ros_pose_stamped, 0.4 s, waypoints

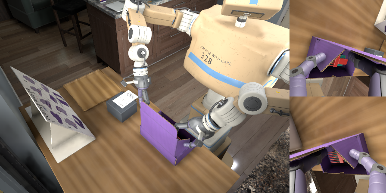R 479 -76 182, 25 45 -86, -32 -79 -52, 42, tips 0 -28 146, 0 30 147. L 473 126 181, 28 -44 -85, 37 -77 52, 42, tips 0 28 146, 0 -31 147. Base. Camera 851 359 830, -46 -54 -71, -76 65 1
right_pose: {position: {x: 0.4787, y: -0.0758, z: 0.1817}, orientation: {x: -0.944, y: 0.193, z: -0.079, w: 0.257}}
right_gripper: {position: 0.0416}
right_thumb: {thumb_x: 0.0000, thumb_y: -0.0278, thumb_z: 0.1459}
right_index: {index_x: 0.0000, index_y: 0.0305, index_z: 0.1467}
left_pose: {position: {x: 0.4727, y: 0.1258, z: 0.1810}, orientation: {x: 0.937, y: 0.221, z: 0.087, w: 0.255}}
left_gripper: {position: 0.0422}
left_thumb: {thumb_x: 0.0000, thumb_y: 0.0277, thumb_z: 0.1459}
left_index: {index_x: 0.0000, index_y: -0.0311, index_z: 0.1467}
base: {forward: 0.0000, left: 0.0000, turn_left: 0.000}

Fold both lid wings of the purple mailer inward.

right_pose: {position: {x: 0.4733, y: -0.0813, z: 0.2199}, orientation: {x: -0.929, y: 0.253, z: -0.060, w: 0.264}}
right_gripper: {position: 0.0337}
right_thumb: {thumb_x: 0.0000, thumb_y: -0.0241, thumb_z: 0.1450}
right_index: {index_x: 0.0000, index_y: 0.0231, index_z: 0.1450}
left_pose: {position: {x: 0.4674, y: 0.1314, z: 0.2194}, orientation: {x: 0.920, y: 0.284, z: 0.067, w: 0.261}}
left_gripper: {position: 0.0382}
left_thumb: {thumb_x: 0.0000, thumb_y: 0.0286, thumb_z: 0.1464}
left_index: {index_x: 0.0000, index_y: -0.0261, index_z: 0.1457}
base: {forward: 0.0002, left: 0.0000, turn_left: 0.000}
